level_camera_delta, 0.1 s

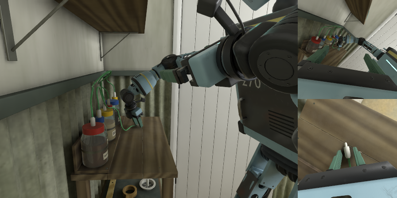R -63 380 1012, 29 91 28, 69 0 -72, 35. L 84 1 374, -32 7 94, 84 -43 32, 110. Base. Camera 399, 0 21 98, 100 0 0

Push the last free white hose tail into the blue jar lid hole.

R500500500500500500465 L500500500 B500500500
